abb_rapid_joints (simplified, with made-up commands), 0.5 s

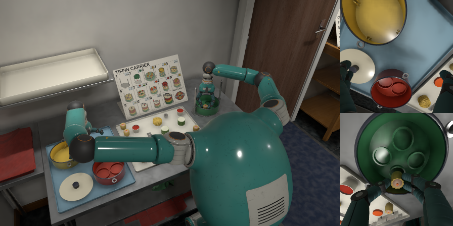R joints 89 57 -57 90 -85 96 -4, 514 -174 858, -18 12 -98, -56 -83 0, 23, tips 0 -20 145, 12 20 146, -12 21 147. L joints 100 109 -87 96 -74 78 -50, 430 530 909, 1 -1 -100, 54 -84 1, 126, tips 0 95 131, 12 -95 133, -12 -95 134. Torso joints 409. Base. Camera -516 522 1844, 69 -31 -65, -42 -91 -1
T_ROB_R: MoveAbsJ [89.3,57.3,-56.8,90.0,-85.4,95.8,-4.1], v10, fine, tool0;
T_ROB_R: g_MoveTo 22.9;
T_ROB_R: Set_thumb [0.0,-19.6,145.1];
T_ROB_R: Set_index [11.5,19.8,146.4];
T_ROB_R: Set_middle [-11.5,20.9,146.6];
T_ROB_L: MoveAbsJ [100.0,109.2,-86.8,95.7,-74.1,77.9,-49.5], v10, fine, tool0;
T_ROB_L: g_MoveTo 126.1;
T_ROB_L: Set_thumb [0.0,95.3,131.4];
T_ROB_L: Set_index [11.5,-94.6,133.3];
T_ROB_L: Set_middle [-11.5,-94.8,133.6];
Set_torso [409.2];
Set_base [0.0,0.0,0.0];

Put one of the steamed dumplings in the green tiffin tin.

T_ROB_R: MoveAbsJ [88.3,57.1,-57.2,89.8,-86.1,94.9,-4.7], v10, fine, tool0;
T_ROB_R: g_MoveTo 8.2;
T_ROB_R: Set_thumb [0.0,-16.8,144.1];
T_ROB_R: Set_index [11.5,17.1,145.4];
T_ROB_R: Set_middle [-11.5,18.2,146.2];
T_ROB_L: Set_index [11.5,-94.2,133.4];
T_ROB_L: Set_middle [-11.5,-94.8,133.7];
Set_base [0.0,0.1,0.0];
